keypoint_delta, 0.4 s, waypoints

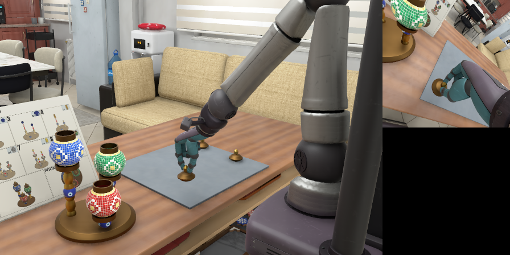R -2 453 1010, 1 100 0, -69 0 72, 2, tips 15 35 124, 15 61 125, 7 44 67, -10 40 59, -21 40 54. Base. Camera 566, 1 31 95, 100 -2 0

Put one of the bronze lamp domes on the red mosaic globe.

R432463446497499507498499493t501511497i501489497m500501495r500501499l500501498 B500500500
